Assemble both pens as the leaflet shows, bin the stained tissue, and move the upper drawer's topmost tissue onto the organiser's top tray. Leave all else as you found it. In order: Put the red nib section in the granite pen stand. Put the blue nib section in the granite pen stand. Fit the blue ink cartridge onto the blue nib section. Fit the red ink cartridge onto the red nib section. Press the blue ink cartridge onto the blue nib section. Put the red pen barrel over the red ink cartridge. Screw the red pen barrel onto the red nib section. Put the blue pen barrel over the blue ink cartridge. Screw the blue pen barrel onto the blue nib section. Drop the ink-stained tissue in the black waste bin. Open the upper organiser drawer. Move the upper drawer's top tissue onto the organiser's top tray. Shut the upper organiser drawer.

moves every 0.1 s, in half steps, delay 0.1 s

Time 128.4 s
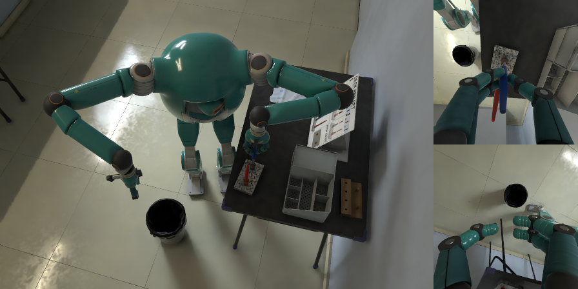C559 R412832407500600500479500598021t500480629i512519630m488518630e355751450 L532818440500600500598500480005t500511646i512490647m488487646e604758459

L498532501e500508497
L500530500
L500518500
hold
hold
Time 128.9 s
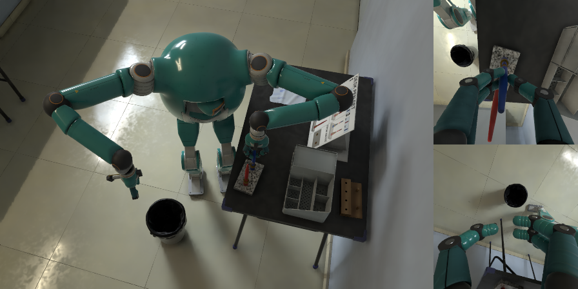C559 R412832407500600500479500598021t500480629i512519630m488518630e355751450 L532825440500600499598500480005t500511645i512490647m488488646e604760459

L500500500
hold
L500502500503500500500
L499502498506500501500
L500502497506500501500
hold
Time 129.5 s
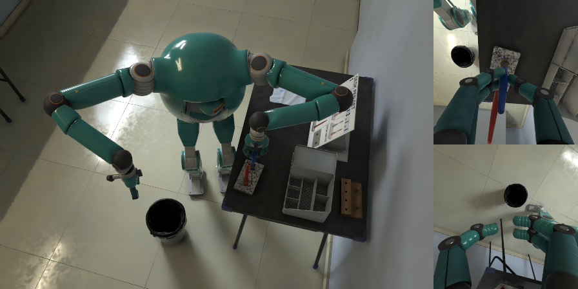C559 R412832407500600500479500598021t500480629i512519630m488518630e355751450 L532825439500600502598501480005t500511645i512490647m488488646e604761458

Li500503499
Lt500495498m500505498
Lt500494498i500504498m500506498
L500500503
hold
Lt500495498i500502499m500505498
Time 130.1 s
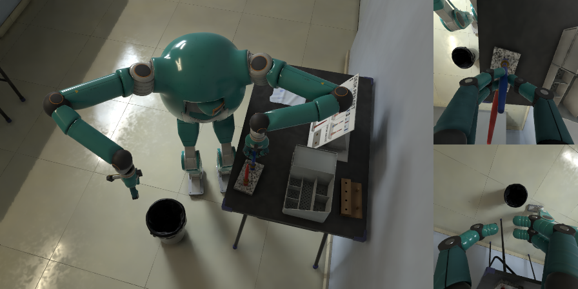C559 R412832407500600500479500598021t500480629i512519630m488518630e355751450 L532825440500600503598501480004t500511645i512491647m488488646e604761458

Lt500496499
hold
hold
L500502500501500502500
L500502497503500500500
L500506497
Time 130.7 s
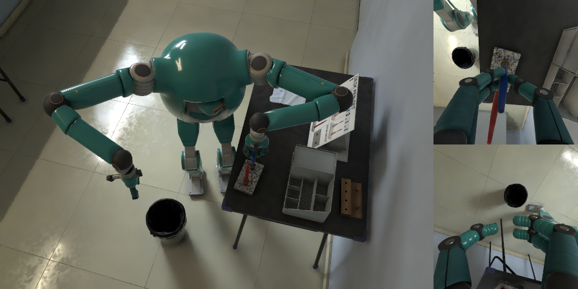C559 R412832407500600500479500598021t500480629i512519630m488518630e355751450 L532825440499600503598501480005t500511645i512490647m488488646e604761458

L500510500t500495498i500503499
L501512502t500494497
L501514502i500503499
Lm500506499
Lm500505499
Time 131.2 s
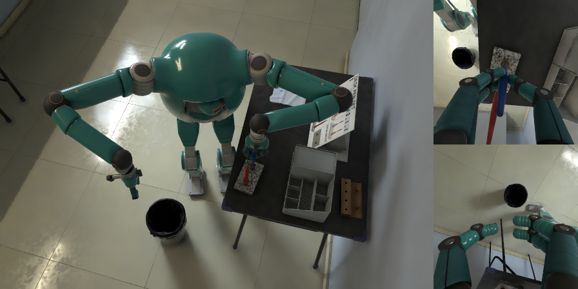C559 R412832407500600500479500598021t500480629i512519630m488518630e355751450 L532826439499600503598501480004t500510644i512491646m488488645e604761458

hold
hold
L501502502
L501494502
L500494500m500506498
Lt500496499
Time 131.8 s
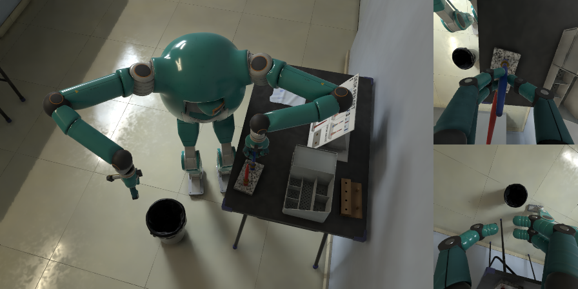C559 R412832407500600500479500598021t500480629i512519630m488518630e355751450 L532826440499600504598501480004t500510644i512491647m488487646e604761458

Lt500497499i500502499m500505498
L500500500
hold
L501500502498500501500
L501502502494500502500
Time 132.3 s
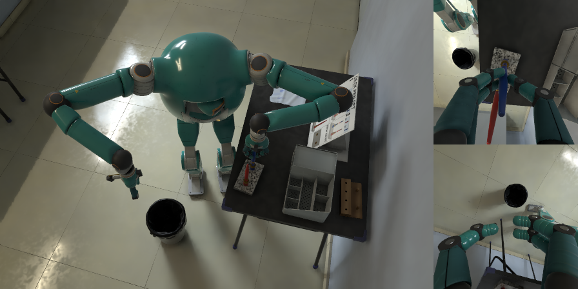C559 R412832407500600500479500598021t500480629i512519630m488518630e355751450 L532825440499600504598501480005t500510645i512491647m488488646e604761458

L500502503491500502500
L501502504493500504500
hold
hold
hold
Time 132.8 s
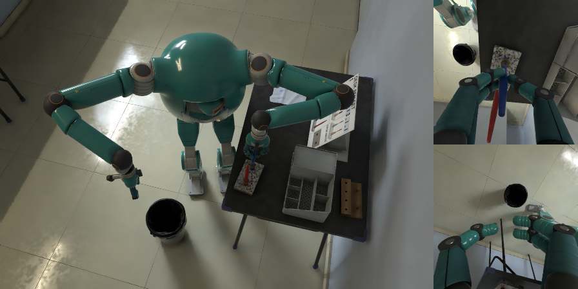C559 R412832407500600500479500598021t500480629i512519630m488518630e355751450 L533826440497600498598502480005t500511645i512491646m488488646e606761461

L500500500497500497500
L500500500498498494500
hold
L500500500
hold
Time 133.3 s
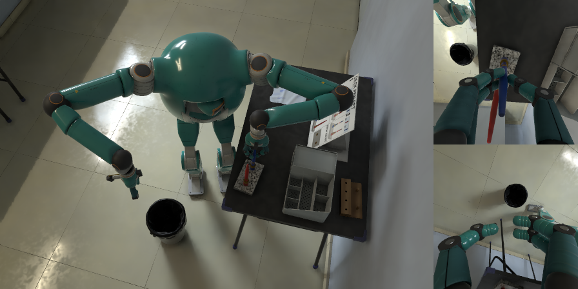C559 R412832407500600500479500598021t500480629i512519630m488518630e355751450 L533826440500600497598500481005t500511645i512491646m488488646e605761459

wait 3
L500502500
L500506500
L500508500
L500506500
hold
hold
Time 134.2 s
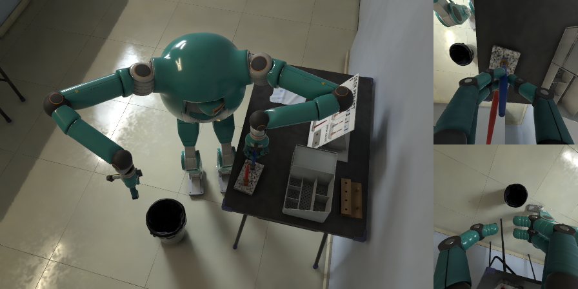C559 R412832407500600500479500598021t500480629i512519630m488518630e355751450 L533827440500600497598500481005t500511645i512491646m488488646e605761459

hold
L500504500
L499506498503500497500
hold
Lt500496499
Li500503499m500506498
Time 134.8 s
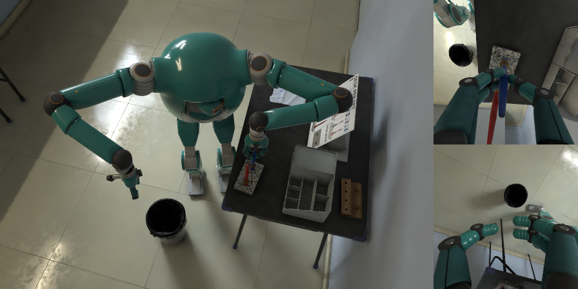C559 R412832407500600500479500598021t500480629i512519630m488518630e355751450 L532827440501600499598499481004t500511645i512491646m488488646e604762458

Lt500495498
L500502500501508502500
L502502499501550502500
L500502497500592500500
L499502496500612500500e499498498
L499504496500618500500
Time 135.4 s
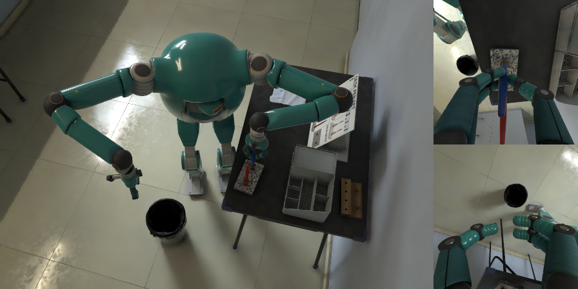C559 R412832407500600500479500598021t500480629i512519630m488518630e355751450 L532828439500600499580500439004t500510645i512491646m488488646e604762458

L499502496500618500500
L497502497500618500500
L496504498500618500500e496500495
L496502498500616500500
L496502501499618498500
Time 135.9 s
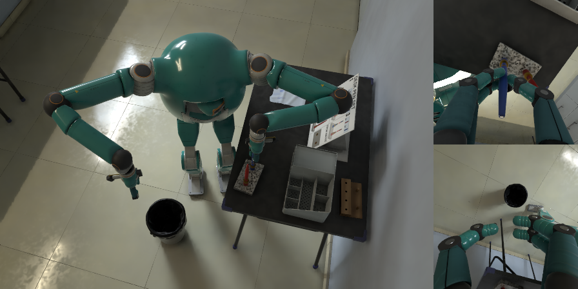C559 R412832407500600500479500598021t500480629i512519630m488518630e355751450 L532828439499600500493500400004t500510645i512491646m488488646e604763458

L496504501500618500500
L497502503500616500500e496500495
L497502503500616500500
L497502503500618500500
L498502504500618500500
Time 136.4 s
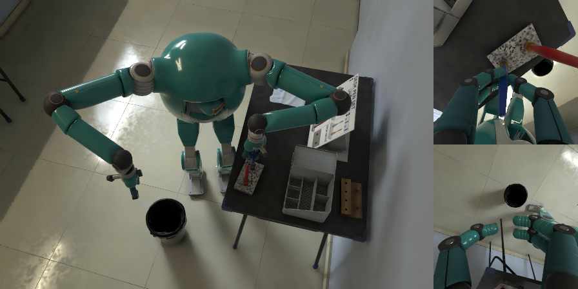C559 R412832407500600500479500598021t500480629i512519630m488518630e355751450 L530828439500600501408500461004t500510645i512491646m488488646e603763456

L499504506500616500500e502498499
L499504506500616500500
L499502506500618500500
L501502504500616500500
L504504505500616500500e500498503
